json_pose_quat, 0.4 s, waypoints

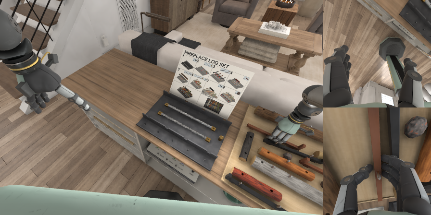R 515 -581 29, -10 6 -99, -87 47 12, 19, tips 0 -19 145, 23 17 147, 0 18 146, -23 17 147. L 376 342 383, 0 0 -100, 0 -100 0, 126, tips 0 76 145, 23 -74 147, 0 -74 147, -23 -74 147. Base. Camera 129 6 732, 60 5 -80, 8 -100 0
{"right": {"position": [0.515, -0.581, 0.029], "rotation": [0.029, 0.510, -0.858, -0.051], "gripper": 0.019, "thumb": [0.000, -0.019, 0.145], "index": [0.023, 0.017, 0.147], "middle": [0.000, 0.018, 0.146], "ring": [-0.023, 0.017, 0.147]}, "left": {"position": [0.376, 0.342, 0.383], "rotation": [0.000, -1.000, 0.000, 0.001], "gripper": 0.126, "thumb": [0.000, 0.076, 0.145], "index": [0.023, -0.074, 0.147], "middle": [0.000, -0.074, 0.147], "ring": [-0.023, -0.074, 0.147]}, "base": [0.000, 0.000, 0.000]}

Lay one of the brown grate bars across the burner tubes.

{"right": {"position": [0.515, -0.581, 0.030], "rotation": [0.030, 0.505, -0.861, -0.051], "gripper": 0.000, "thumb": [0.000, -0.006, 0.141], "index": [0.023, 0.008, 0.145], "middle": [0.000, 0.011, 0.145], "ring": [-0.023, 0.008, 0.145]}, "left": {"position": [0.376, 0.343, 0.382]}}
